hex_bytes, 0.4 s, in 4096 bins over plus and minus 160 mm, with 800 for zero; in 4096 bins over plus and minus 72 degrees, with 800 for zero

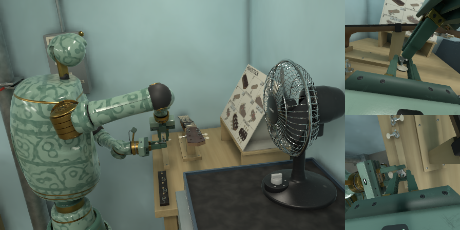R -95 611 1411, -3 94 34, 100 1 7, 22. L -97 642 1416, 100 -1 8, 8 0 -100, 24. Base. Camera 735, -3 33 94, 100 9 0

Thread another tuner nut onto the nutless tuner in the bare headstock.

55D7CB6E87F9786800CD1800800800800800800FF1800800800
